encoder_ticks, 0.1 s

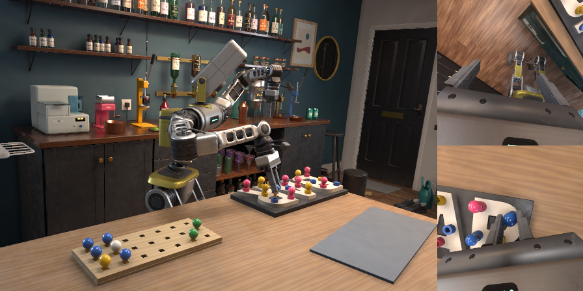R joints 76 67 -70 120 -110 88 61, 449 -287 88, 37 -6 -93, -16 -99 0, 25. L joints -16 126 48 115 -47 98 -132, 314 254 284, 0 0 -100, 0 -100 0, 110. Torso joints 370. Base. Camera 619 -1512 473, -30 93 -20, 95 31 6
2915,2808,1248,3416,792,3048,2737,25,1871,3481,2597,3351,1519,3159,544,110,370,0,0,2048

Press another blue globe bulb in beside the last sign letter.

2912,2809,1247,3416,789,3045,2737,16,1871,3481,2597,3351,1519,3159,544,110,370,0,0,2048
